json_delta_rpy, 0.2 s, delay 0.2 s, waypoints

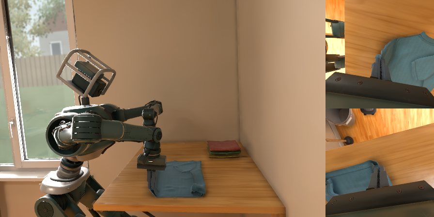R 377 -202 42, -9 0 -100, -100 0 9, 4. L 307 109 82, -6 0 -100, 100 0 -6, 2. Base. Camera 587 -1124 451, -15 98 -11, 99 15 -6

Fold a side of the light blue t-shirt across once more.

{"right": {"position": {"x": 18.2, "y": 0.0, "z": 10.5}, "rotation": {"roll": -0.2, "pitch": 4.2, "yaw": 0.0}, "grip": 0.05}, "left": {"position": {"x": 45.0, "y": 1.7, "z": 27.9}, "rotation": {"roll": 0.2, "pitch": 2.8, "yaw": 0.0}, "grip": 0.00}, "base": {"forward": -0.1, "left": 0.5, "turn_left": 0.0}}
